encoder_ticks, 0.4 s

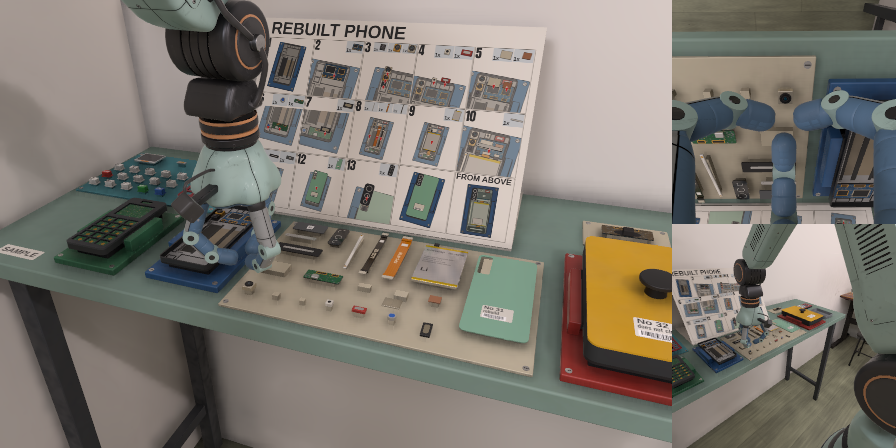R joints 1 14 113 1 42 -66, 415 -9 47, 1 0 -100, 44 90 1, 16, tips 0 -16 133, 14 8 132, -14 8 133. Torso joints 211. Camera -39 -345 397, 79 38 -48, 42 -91 -2
2064,2206,3338,2057,2525,1299,16,0,-16,133,14,8,132,-14,8,133,211

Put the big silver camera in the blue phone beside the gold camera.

2063,2233,3344,2056,2492,1301,16,0,-16,133,14,8,132,-14,8,133,211
